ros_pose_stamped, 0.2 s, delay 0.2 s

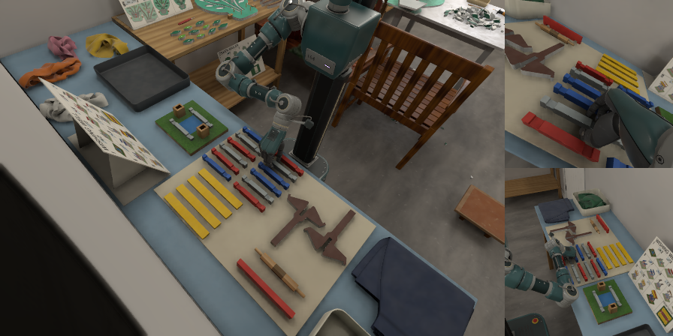R 444 125 31, -1 21 -98, 100 2 0, 12, tips 15 27 124, 15 66 126, 6 44 74, -10 40 66, -21 39 59. Base. Camera 958 439 835, -44 -36 -82, -70 72 6
pose: {position: {x: 0.4439, y: 0.1253, z: 0.0307}, orientation: {x: -0.696, y: -0.710, z: -0.074, w: 0.078}}
gripper: {position: 0.0122}
thumb: {thumb_x: 0.0148, thumb_y: 0.0274, thumb_z: 0.1243}
index: {index_x: 0.0154, index_y: 0.0657, index_z: 0.1256}
middle: {middle_x: 0.0063, middle_y: 0.0436, middle_z: 0.0741}
ring: {ring_x: -0.0097, ring_y: 0.0400, ring_z: 0.0658}
little: {little_x: -0.0213, little_y: 0.0391, little_z: 0.0594}
base: {forward: 0.0000, left: 0.0000, turn_left: 0.000}

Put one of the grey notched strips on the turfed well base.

pose: {position: {x: 0.4440, y: 0.1253, z: 0.0310}, orientation: {x: -0.696, y: -0.710, z: -0.074, w: 0.078}}
gripper: {position: 0.0014}
thumb: {thumb_x: 0.0148, thumb_y: 0.0347, thumb_z: 0.1244}
index: {index_x: 0.0159, index_y: 0.0570, index_z: 0.1258}
middle: {middle_x: 0.0063, middle_y: 0.0435, middle_z: 0.0740}
ring: {ring_x: -0.0097, ring_y: 0.0400, ring_z: 0.0657}
little: {little_x: -0.0210, little_y: 0.0391, little_z: 0.0595}
